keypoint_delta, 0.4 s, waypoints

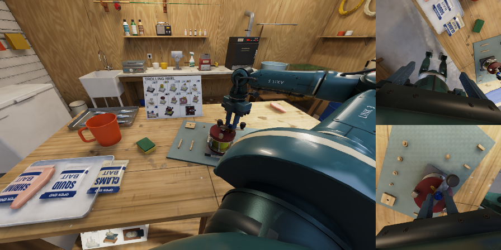R 195 322 466, 0 100 -1, 52 0 -85, 27. L -251 -18 116, 0 100 0, 68 0 74, 110. Base. Head -47 35. Camera 495, 0 57 82, 100 0 0

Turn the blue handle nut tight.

R500490500498500504502500496
